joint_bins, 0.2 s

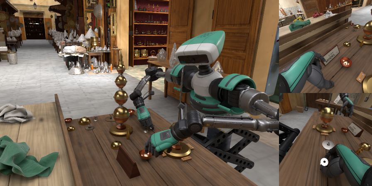R joints 93 79 -89 126 117 -54 -32, 377 -152 15, -40 15 -90, 34 94 0, 10, tips 15 29 124, 16 64 125, 6 44 71, -10 40 63, -21 40 57. L joints 105 80 -84 111 105 -49 13, 561 232 112, -15 -39 -91, -94 35 0, 50, tips 15 -2 125, 15 -91 126, 7 -44 74, -10 -40 66, -21 -39 59. Torso joints 68. Base. Camera 950 877 578, -41 -87 -29, -91 42 2

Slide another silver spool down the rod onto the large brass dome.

129 128 129 128 129 127 129 0 128 128 128 128 128 128 128 128 127 128 128 127 128 128 127 128 128 128 128 128 128 128 133 128 128 128 128 128 128 128 128 128 128 128 128 128 128 128 128 128 128 128
